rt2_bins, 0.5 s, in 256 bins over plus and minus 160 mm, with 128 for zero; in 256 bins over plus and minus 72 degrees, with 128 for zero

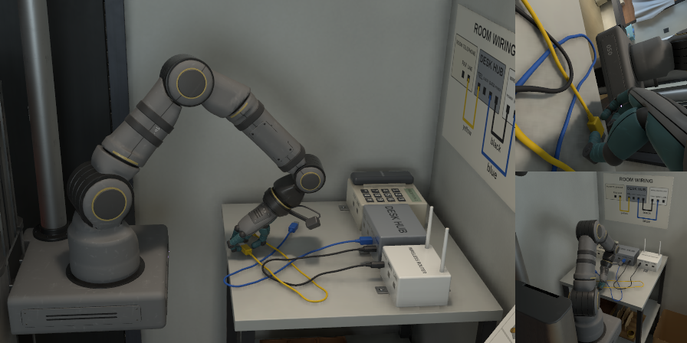R 339 100 7, -15 36 -92, -93 -37 0, 12, tips 15 22 90, 14 57 92, 6 36 62. Base. Camera 220 -1265 767, 9 92 -39, 100 -9 2

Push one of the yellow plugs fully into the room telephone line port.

0 128 128 125 128 128 128 248 128 132 128 128 121 128 128 128 128 128 128 128
